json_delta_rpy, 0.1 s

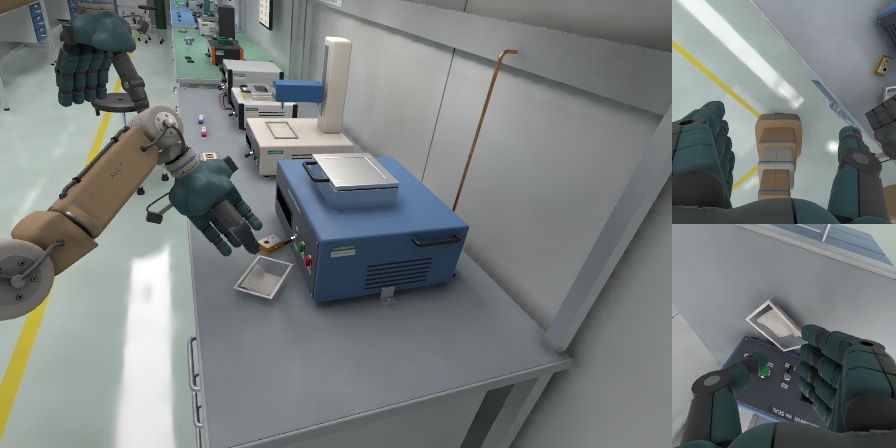R 612 -432 906, 27 -50 -82, 54 78 -30, 46, tips 0 -37 180, 43 35 183, 14 35 183, -14 35 183, -43 35 183. L 644 -63 1103, 0 0 -100, 0 -100 0, 156, tips 0 97 180, 43 -93 183, 14 -93 183, -14 -93 183, -43 -93 183. Camera 39 -860 1388, 80 31 -52, 43 -90 11

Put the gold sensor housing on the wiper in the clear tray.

{"right": {"position": {"x": 3.8, "y": 2.4, "z": -1.2}, "rotation": {"roll": 2.1, "pitch": -5.0, "yaw": -4.9}}}
